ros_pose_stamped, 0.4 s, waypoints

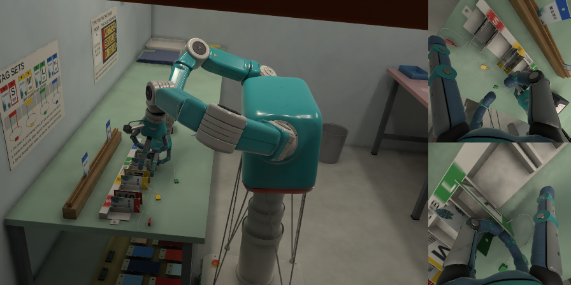R 442 44 25, 17 -5 -98, -98 0 -17, 0, tips 0 -6 111, 84 0 118, 0 6 111, -75 0 121. L 435 240 186, 20 -17 -96, 98 -1 21, 24, tips 0 19 111, 96 0 109, 0 -19 111, -96 0 108. Base. Camera 227 1302 788, 0 -89 -46, -100 -5 8
right_pose: {position: {x: 0.4422, y: 0.0444, z: 0.0252}, orientation: {x: -0.704, y: 0.705, z: -0.078, w: 0.045}}
right_gripper: {position: 0.0000}
right_thumb: {thumb_x: 0.0000, thumb_y: -0.0057, thumb_z: 0.1113}
right_index: {index_x: 0.0838, index_y: 0.0000, index_z: 0.1183}
right_middle: {middle_x: 0.0000, middle_y: 0.0062, middle_z: 0.1111}
right_ring: {ring_x: -0.0751, ring_y: 0.0000, ring_z: 0.1214}
left_pose: {position: {x: 0.4345, y: 0.2399, z: 0.1863}, orientation: {x: 0.711, y: 0.690, z: 0.012, w: 0.133}}
left_gripper: {position: 0.0241}
left_thumb: {thumb_x: 0.0000, thumb_y: 0.0189, thumb_z: 0.1111}
left_index: {index_x: 0.0962, index_y: 0.0000, index_z: 0.1086}
left_middle: {middle_x: 0.0000, middle_y: -0.0186, middle_z: 0.1109}
left_ring: {ring_x: -0.0960, ring_y: 0.0000, ring_z: 0.1084}
base: {forward: 0.0000, left: 0.0000, turn_left: 0.000}

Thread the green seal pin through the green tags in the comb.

right_pose: {position: {x: 0.4423, y: 0.0455, z: 0.0255}, orientation: {x: -0.706, y: 0.703, z: -0.067, w: 0.057}}
right_thumb: {thumb_x: 0.0000, thumb_y: 0.0043, thumb_z: 0.1033}
right_index: {index_x: 0.0847, index_y: 0.0000, index_z: 0.1180}
right_middle: {middle_x: 0.0000, middle_y: -0.0083, middle_z: 0.0996}
right_ring: {ring_x: -0.0759, ring_y: 0.0000, ring_z: 0.1213}
left_thumb: {thumb_x: 0.0000, thumb_y: 0.0181, thumb_z: 0.1111}
left_index: {index_x: 0.0961, index_y: 0.0000, index_z: 0.1087}
left_middle: {middle_x: 0.0000, middle_y: -0.0187, middle_z: 0.1108}
left_ring: {ring_x: -0.0956, ring_y: 0.0000, ring_z: 0.1089}
base: {forward: 0.0002, left: 0.0000, turn_left: 0.000}
